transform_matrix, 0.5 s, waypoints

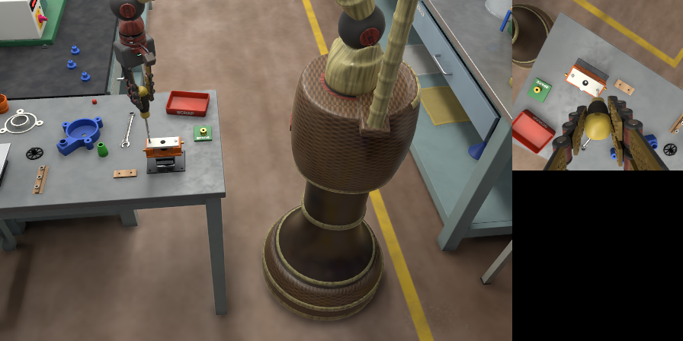R 619 199 1123, 2 1 -100, 71 71 2, 31. Base. Camera 232 1213 1974, 5 -67 -74, -100 -9 2
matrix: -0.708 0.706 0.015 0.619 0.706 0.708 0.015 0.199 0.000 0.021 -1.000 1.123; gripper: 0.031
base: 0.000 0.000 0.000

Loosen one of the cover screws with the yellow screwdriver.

matrix: -0.898 -0.441 0.005 0.618 -0.441 0.898 -0.008 0.194 -0.001 -0.010 -1.000 1.120; gripper: 0.000
base: 0.000 0.000 0.001
